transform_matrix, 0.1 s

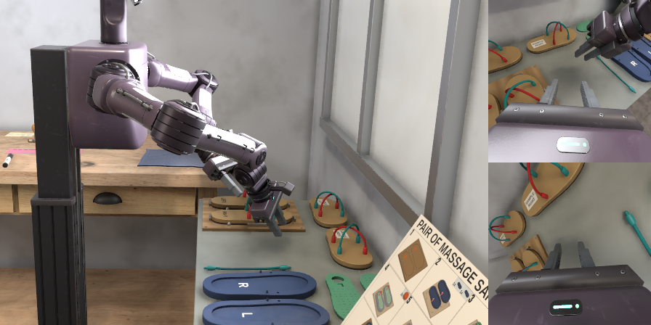R 510 -153 76, 45 30 -84, -38 -79 -48, 32. L 416 -30 140, 64 -48 -61, -60 -80 0, 44. Base. Camera 278 -1625 657, 8 96 -26, 100 -8 4
right matrix: 0.810 -0.378 0.448 0.510 -0.533 -0.792 0.297 -0.153 0.243 -0.479 -0.843 0.076; gripper: 0.032
left matrix: 0.485 -0.600 0.637 0.416 -0.365 -0.800 -0.476 -0.030 0.795 -0.001 -0.607 0.140; gripper: 0.044
base: 0.000 0.000 0.000

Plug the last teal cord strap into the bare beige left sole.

right matrix: 0.803 -0.284 0.524 0.507 -0.463 -0.851 0.248 -0.173 0.376 -0.442 -0.815 0.075
left matrix: 0.493 -0.578 0.651 0.398 -0.348 -0.816 -0.462 -0.054 0.798 0.001 -0.603 0.140
